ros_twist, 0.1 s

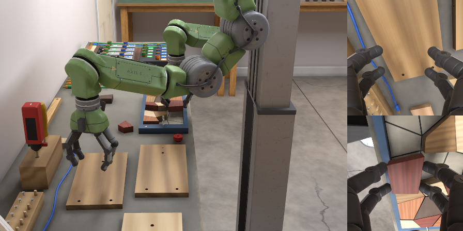R 171 -170 56, 0 0 -100, 100 -7 0, 48, tips 19 -32 146, 18 32 146, -18 29 146, -18 -30 146. L 396 317 90, 0 0 -100, -96 29 0, 65, tips 19 40 146, 18 -41 147, -18 -41 147, -18 41 147. Base. Camera 189 1386 679, -1 -92 -40, -100 1 0

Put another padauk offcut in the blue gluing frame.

right_twist: {linear: {x: -0.001, y: 0.001, z: -0.021}, angular: {x: 0.00, y: 0.00, z: 0.00}}
right_gripper: {position: 0.033}
right_thumb: {thumb_x: 0.000, thumb_y: 0.000, thumb_z: 0.000}
right_index: {index_x: 0.000, index_y: 0.000, index_z: 0.000}
right_middle: {middle_x: 0.000, middle_y: 0.000, middle_z: 0.000}
right_ring: {ring_x: 0.000, ring_y: 0.000, ring_z: 0.000}
left_twist: {linear: {x: 0.000, y: 0.000, z: 0.000}, angular: {x: 0.00, y: 0.00, z: 0.00}}
left_gripper: {position: 0.065}
left_thumb: {thumb_x: 0.000, thumb_y: 0.000, thumb_z: 0.000}
left_index: {index_x: 0.000, index_y: 0.000, index_z: 0.000}
left_middle: {middle_x: 0.000, middle_y: 0.000, middle_z: 0.000}
left_ring: {ring_x: 0.000, ring_y: 0.000, ring_z: 0.000}
cmd_vel: {linear: {x: 0.000, y: 0.000}, angular: {z: 0.00}}
